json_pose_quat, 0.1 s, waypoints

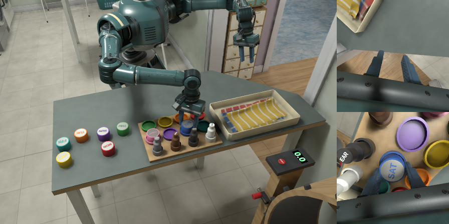R 542 -289 52, 2 -10 -99, -97 -23 1, 50. L 544 159 144, 24 -1 -97, -97 5 -25, 39. Base. Camera 1006 -916 822, -50 55 -67, 75 66 -2
{"right": {"position": [0.542, -0.289, 0.052], "rotation": [0.034, 0.784, -0.618, 0.039], "gripper": 0.050}, "left": {"position": [0.544, 0.159, 0.144], "rotation": [0.085, -0.683, 0.720, -0.090], "gripper": 0.039}, "base": [0.000, 0.000, 0.000]}

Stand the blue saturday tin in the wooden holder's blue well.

{"right": {"position": [0.542, -0.289, 0.045], "rotation": [0.031, 0.784, -0.618, 0.034], "gripper": 0.045}}
